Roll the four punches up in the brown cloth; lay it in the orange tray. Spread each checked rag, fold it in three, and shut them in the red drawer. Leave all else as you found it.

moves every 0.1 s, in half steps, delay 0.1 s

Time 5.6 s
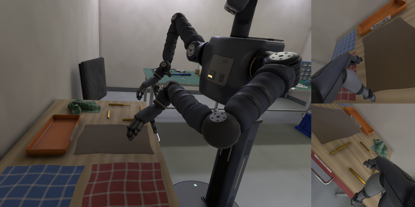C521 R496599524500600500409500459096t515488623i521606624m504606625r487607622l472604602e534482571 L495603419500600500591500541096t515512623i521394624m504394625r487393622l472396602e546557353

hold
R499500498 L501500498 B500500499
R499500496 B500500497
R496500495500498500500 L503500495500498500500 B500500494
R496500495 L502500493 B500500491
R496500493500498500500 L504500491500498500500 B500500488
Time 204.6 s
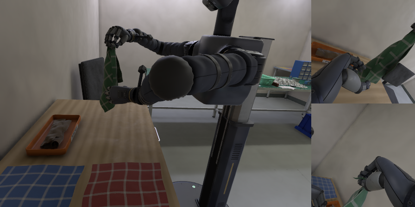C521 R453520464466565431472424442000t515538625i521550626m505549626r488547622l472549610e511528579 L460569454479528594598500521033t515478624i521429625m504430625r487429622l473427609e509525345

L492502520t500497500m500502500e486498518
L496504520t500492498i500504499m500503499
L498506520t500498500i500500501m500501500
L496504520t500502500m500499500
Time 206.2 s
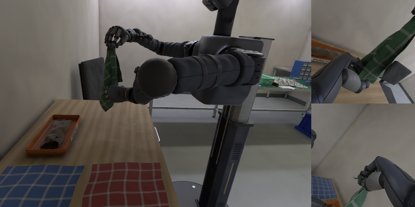C521 R453520464466564431472424442000t515538625i521550626m505549626r488547622l472549610e511528579 L457572465482528594598500519029t515475624i521431626m504431625r487430622l473428609e502527354

hold
hold
Li500502499r500501500l500501500
L498500500t500496500i500506499m500505500r500505500l500505500
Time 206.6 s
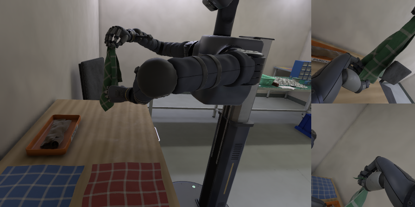C521 R453520464466565431472424442000t515538625i521550626m505549626r488547622l472549610e511528579 L457572465482528594598500519029t515475624i521431626m504431625r487430622l473428609e502527354

Li500506500r500505500
L498500500i500504500m500505500r500506500l500505500
Lt500497500i500504500m500505500r500506500l500505500
L498498500t500497500i500505500m500505500r500506500l500505500
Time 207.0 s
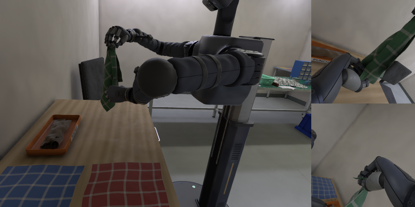C521 R453520464466564431472424442000t515538625i521550626m505549626r488547622l472549610e511528579 L457572465482528594598500519021t515472624i521436625m504435625r487434622l472432609e502527355

Lt500497500m500505500r500506500l500505500
Lt500497500i500504500m500505500r500506500l500505500
L500500498t500496500i500505500m500505500r500506500l500505500
Li500505500m500505500r500506500l500505500
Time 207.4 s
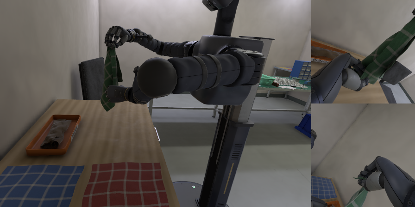C521 R453520464466564431472424442000t515538625i521550626m505549626r488547622l472549610e511528579 L457572465482528594598500519012t515469624i521441625m504441625r487442622l472439609e502527355

Lt500496500i500505500m500505500r500506500l500505500
Lt499496500i500505500m500505500r500506500l500505500
Lt499496500i500505500m500505500r500505499l500505500
Lt500496500i500506499m500505500l500505500
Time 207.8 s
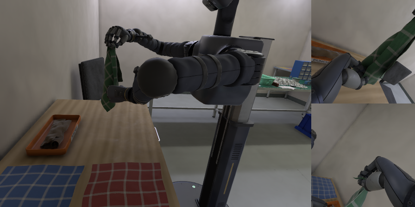C521 R453520464466564431472424442000t515538625i521550626m505549626r488547622l472549610e511528579 L457572465482528594598500519002t515464624i521447626m504448625r487450622l472445609e502527354

Lt500495500m500505500l501504500
L500500500t500494500
Lt500493500
Lt501492497i500505498m500503498l500501500
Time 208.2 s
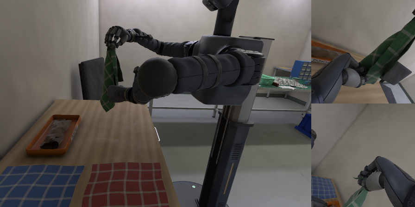C521 R453520464466564431472424442000t515538625i521550626m505549626r488547622l472549610e511528579 L456572465482528594598500519000t515463625i521450626m504452626r487453621l473450609e502527354

Lt501486495i499509497m500505497
Lt502482493i499512496m501506497
hold
hold
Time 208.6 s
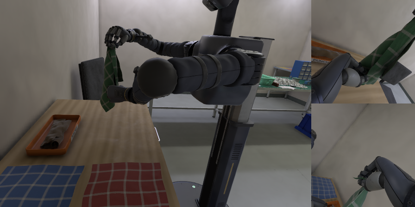C521 R453520464466564431472424442000t515538625i521550626m505549626r488547622l472549610e511528579 L456572465482528594598500519000t515462625i522450625m503453626r487453621l472451609e502527354

hold
Lm500505497
hold
L500500496500506500500
R500500500500498500500 L498498490498520502500
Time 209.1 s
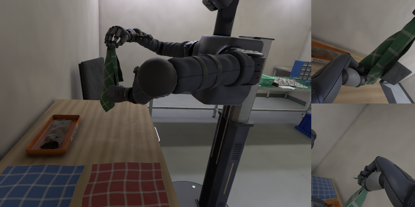C521 R453520464466564431472424442000t515538625i521550626m505549626r488547622l472549610e511528579 L457572465483528595598500518000t515462625i523452625m504453626r487453621l472451609e502527354

R500500500502496500500 L498498484498528502500
R500502498 L499496478496530502500
R500504500502498500500 L499496478494530502500
R500504500502496498500 L498496480494530504500
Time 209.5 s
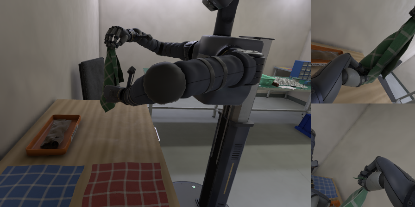C521 R453521464468565431473424441000t515538625i521550626m505549626r488547622l472549610e511528579 L457571461501530595600502498000t515462625i523452625m504453626r487453621l472451609e506528348

R500504502502494498500 L498496480494530504500
R500504502502494500500 L499496476494528504500
R498504500502494500500 L499496474492528506500
R500504500 L501496474492528506500
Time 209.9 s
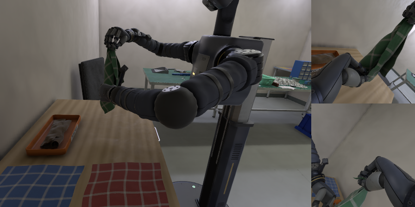C521 R453522465471566431475425439000t515538625i521550626m505549626r488547622l472549610e510529579 L457571457521535591597504476000t515462625i523452625m504453626r487453621l472451609e514540342

R500508502502494498500 L501492476492528506500
R500508504502492498500 L503490476492530508500
R498510502502492500500 L503488474492530510500
R498514502502492500500 L503488472490528512500
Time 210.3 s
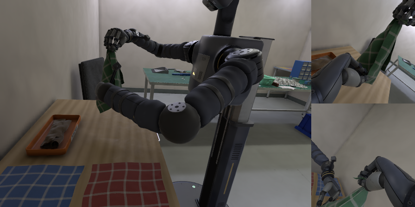C521 R453523465475568431477426436000t515538625i521550626m505549626r488547622l472549610e510531578 L458570450538543582589507456000t515462625i523452625m504453625r487453621l472451609e517549343

R500516502502490500500 L503486472488528514500
R500514504502490500500 L503484470488526516500
R498516504502488498500 L503484470488522516500i497509496
R498518504502488498500 L505484470488518518500
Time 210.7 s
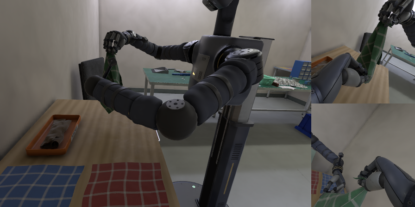C521 R453527466480569430481427434000t515538625i521550626m505549626r488547622l472549610e509535577 L459567443547554569578511438000t515462625i523452625m504453625r487453621l472451609e515548344

R500520502504488500500 L505482468488512520500
R500520502504488500500 L505480468487510522500
R502524504502488498500 L507478468485508524500
R500526504502488500500 L507480466485504528500e517464472
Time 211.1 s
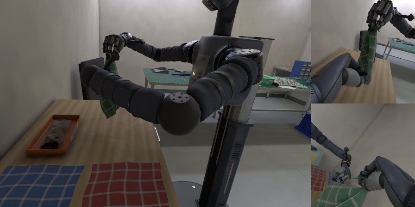C521 R453531466487570430487429431000t515538625i521550626m505549626r488547622l472549610e507538575 L460564436544568559569516430000t514462625i521452625m504454625r487453621l472451609e516543341

R500528504504488500500 L507478468485502530500e521464471
R500528504506488500500 L507476468485500528500
R500528504506488500500 L507478468487500528500
R500526502504488500500 L507480470489498526500
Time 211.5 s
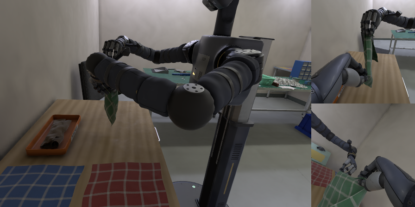C521 R453537467493572431493431428000t515538625i521550626m505549626r488547622l472549610e506542573 L460560430531580551565522427000t514462625i521452625m504454625r487453621l472451609e520536335

R500524502504488498500 L505480472491494524500
R500522504504490500500 L505480474493490522500
R498520504504492500500 L507484476496486520500
R500518504504492500500 L509484476496482520500
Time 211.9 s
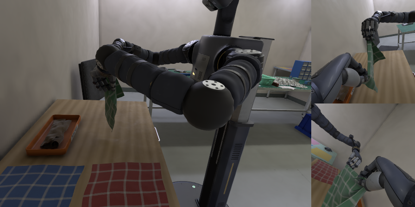C521 R453543468499574433499433426000t515538625i521550626m505549626r488547622l472549610e504545571 L461555423510588546564529429000t514462625i521451625m504454625r487453621l472451609e527532330

R500518504504490500500 L507484476496478520500
R500518504504490500500 L507484476496474518500
R498518504504492500500 L507486478496470516500
R498516504504494500500e496498498 L507486478498468516500
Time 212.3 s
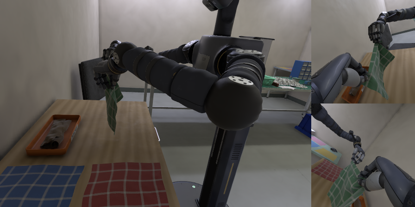C521 R453547468504576435505435424000t515538625i521550626m505552627r488547622l472549610e503547569 L461552418489590543571537440000t514462625i521450625m504454625r487453621l472451609e535528324

R498512506502496500500 L506488484500476514500
L504494492500488506500
hold
R498500502
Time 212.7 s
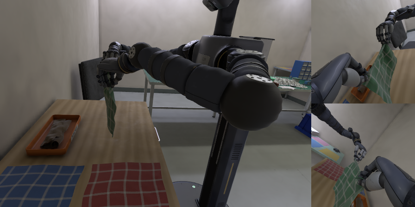C521 R453549469506576436507435424000t514537625i521550626m505552628r487548622l472549610e502547568 L462550415477589540576542450000t514462625i521450625m504454625r487453621l472451609e541526321

hold
hold
hold
hold
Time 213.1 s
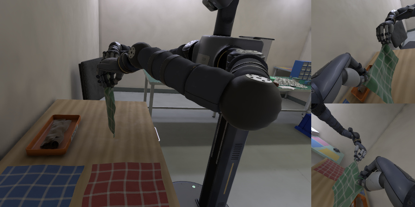C521 R453550468506576436507436424000t514537625i521550626m505552628r487548622l472549610e502547568 L462550415477589540576542450000t514462625i521450625m504454625r487453621l472451609e541526321

hold
hold
hold
hold
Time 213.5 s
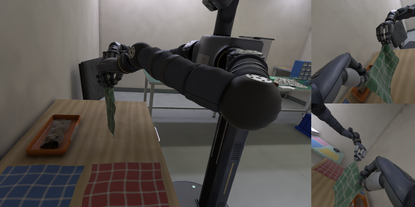C521 R453550468506576436507436424000t514537625i521550626m505552628r487548622l472549610e502547568 L462550415477589540576542450000t514462625i521450625m504454625r487453621l472451609e541526321

hold
hold
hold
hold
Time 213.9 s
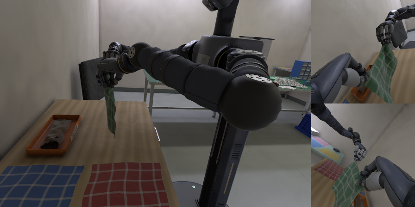C521 R453550468506576436507436424000t514537625i521550626m505552628r487548622l472549610e502547568 L462550415477589540576542450000t514462625i521450625m504454625r487453621l472451609e541526321

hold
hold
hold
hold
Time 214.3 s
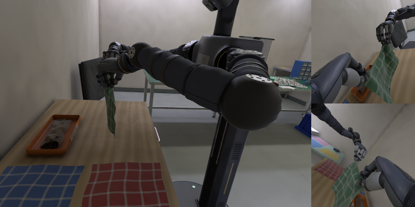C521 R453550468506576436507436424000t514537625i521550626m505552628r487548622l472549610e502547568 L462550415477589540576542450000t514462625i521450625m504454625r487453621l472451609e541526321

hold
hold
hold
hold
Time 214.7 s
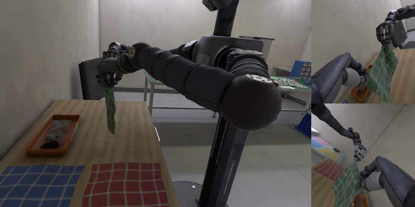C521 R453550468506576436507436424000t514537625i521550626m505552628r487548622l472549610e502547568 L462550415477589540576542450000t514462625i521450625m504454625r487453621l472451609e541526321

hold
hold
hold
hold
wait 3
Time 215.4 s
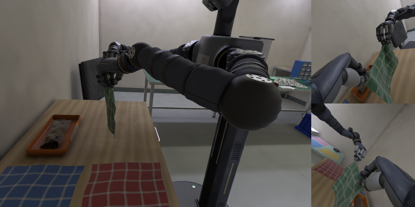C521 R453550468506576436507436424000t514537625i521550626m505552628r487548622l472549610e502547568 L462550415477589540576542450000t514462625i521450625m504454625r487453621l472451609e541526321

R472504493502502500500 L472500491498500500500e486492506
R444512483 L446500485496498502500
R435516476 L434502482496498502500
R437518476502500500500 L436506482496498502500
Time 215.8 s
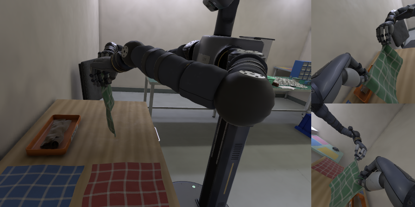C521 R446551466506577436507436424000t514537625i521550626m505552628r487548622l472549610e498548564 L455550413475589538576542450000t514462625i521450625m504454625r487453621l472451609e538525323

R444518481504500502500 L442502485
R450516483e469496461 L448502487498498502500
R452518485 L452502487496498502500
R454520485504502500500 L456504489
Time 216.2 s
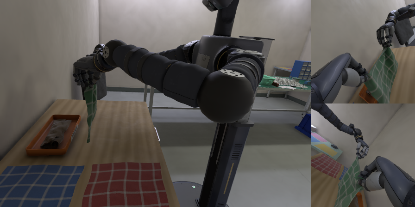C521 R434555461506578437508437423000t514537625i521550626m505552627r487547622l472549610e490549554 L443550410473590536576542450000t514462625i521451625m504454625r487453621l472451609e532526326

R460522487 L460504491498498500500
R466520491 L464506491
R472522495 L470506493
R474522497504502502500 L474510495e486500510
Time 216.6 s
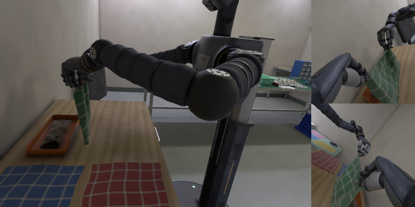C521 R427559459506579438507438422000t514537625i521550626m505552627r487547622l472549610e485550546 L435551408473590534576542450000t514462625i521451625m504454625r487453621l472451609e527527329

R476524497 L474516495
R476526497504500500500 L476522495
R480528498 L480526496
R484526498 L482526496
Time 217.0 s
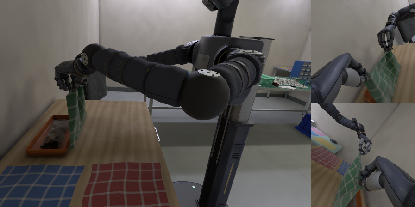C521 R421565458506580440507440420000t514537625i521550626m505552627r487547622l472549610e483550541 L429555408473590534576542450000t514462625i521451625m504454625r487453621l472451609e524528331

R490526500504502500500 L490526498
R496524502 L498524498
R508520502504500502500 L510522500
R520518504506500502500 L522522503
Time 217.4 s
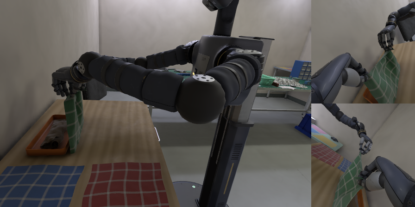C521 R419571458505581442507441419000t514537625i521550626m505552627r487547622l472549610e482551537 L428560407473590534576542450000t514462625i521451625m504454625r487453621l472451609e523530332

R532518507e517506534 L536520505
R540520509504500500500 L544518505498500498500
R540518509506500500500 L546518507
R540518507 L544522505
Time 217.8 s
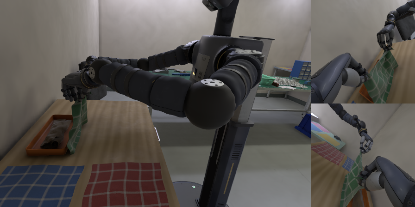C521 R426575459505583445508445417000t514537625i521550626m505552628r487547622l472549610e485553543 L435564409473590533576541450000t514462625i521451625m504454625r487453621l472451609e527532329

R538520507504502500500 L544524505500500496500
R538522507504502500500 L544524505e522498487
R540520509504500500500 L546524505498500496500e522502489
R540520509504500500500 L546524505e524508489
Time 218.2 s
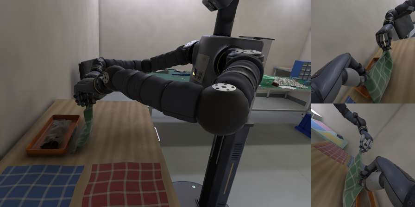C521 R433579460504585447508447416000t514537625i521550626m505552628r487548622l472549610e490555550 L443569410474591533577540450000t514462625i521451625m504454625r487453621l472451609e532532326

R540520509504500500500 L546524507498500496500
R540524507504500500500 L546526505
R538524507506500500500 L544528505498500496500
R538524507506500500500 L544530505498500496500
